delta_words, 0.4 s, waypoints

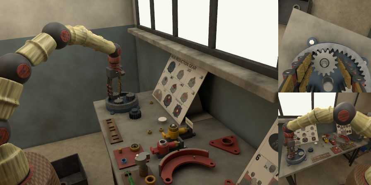R -195 557 1333, -11 99 12, 75 0 66, 57. Camera 1432, -3 39 92, 100 8 0

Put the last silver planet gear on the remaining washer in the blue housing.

R down 4 tipaway 0 open 15
